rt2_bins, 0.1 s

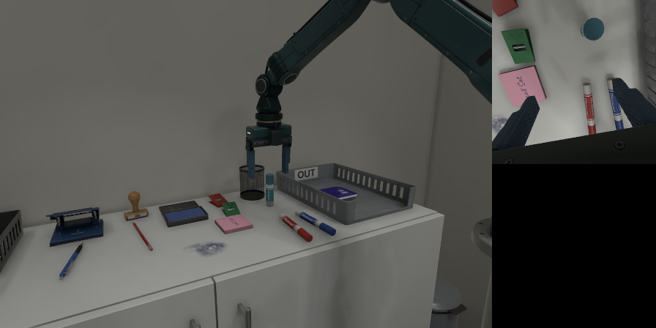R 477 -239 127, 2 -3 -100, -71 -70 1, 90. Camera 262 501 328, 34 -91 -23, -94 -35 -3

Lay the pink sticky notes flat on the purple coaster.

0 139 142 125 130 129 128 46
